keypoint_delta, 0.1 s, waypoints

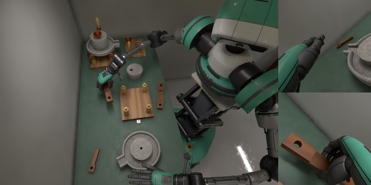R -207 856 610, -1 100 0, -94 -1 -35, 30, tips 15 25 124, 21 70 125, 4 70 125, -12 69 122, -27 68 110. L 42 858 103, -46 89 4, 88 46 -9, 29, tips 55 -104 74, 27 -143 97, 5 -153 102, -18 -145 98, -40 -123 85. Base. Camera 976, 0 83 56, 100 0 0

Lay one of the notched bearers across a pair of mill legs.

R561474468489500491517501505t501531489i499482495m500492498r500494498l500501500 L500500501496497500504501499t501500500i500500500m500500500 B500500500
